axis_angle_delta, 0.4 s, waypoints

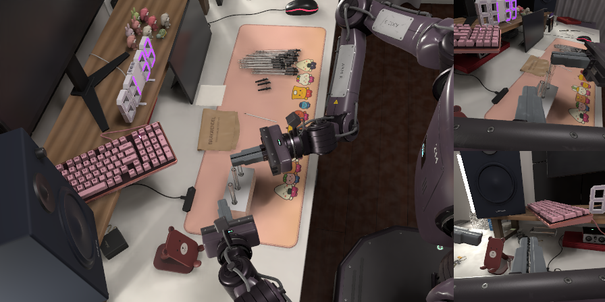R 532 -29 939, 90 43 0, 43 -90 0, 2. L 536 92 935, 41 -85 -34, -90 -43 0, 0. Base. Camera 309 517 1837, 23 -52 -82, -97 -22 -13

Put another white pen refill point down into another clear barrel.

right position: 0.0 0.0 -2.7; rotation: -0.66 -0.75 0.03 0.1; gripper: 0.5
left position: 0.0 0.0 0.0
base: 0.0 0.0 0.0
